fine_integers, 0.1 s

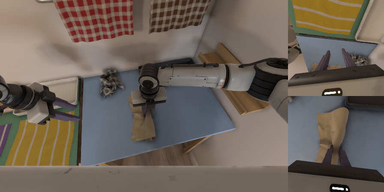R 415 -19 23, 0 0 -100, 16 -99 0, 24. L 377 288 99, 21 -29 -93, 86 51 4, 50. Base. Head 0 56. Camera 141 0 574, 56 0 -83, 0 -100 0
41493,-1859,2311,31284,2462,54,2386,37709,28792,9949,13918,24317,-2064,4967,0,0,0,4,9758

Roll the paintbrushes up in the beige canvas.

41490,-1963,2848,31281,2458,42,2019,37704,28792,9936,13917,24318,-2065,4967,-6,2,0,4,9758
